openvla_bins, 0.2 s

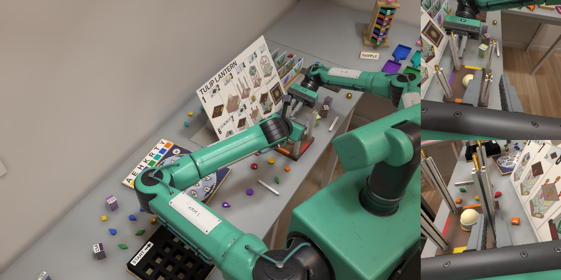R 299 -99 1590, -59 75 -30, -79 -44 42, 13. L 287 -55 1380, 54 -15 83, 78 46 -42, 27. Base. Camera 1176, -1 -68 -73

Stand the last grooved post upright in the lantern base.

127 128 129 128 128 128 63 128 128 128 128 128 128 63 128 128 128
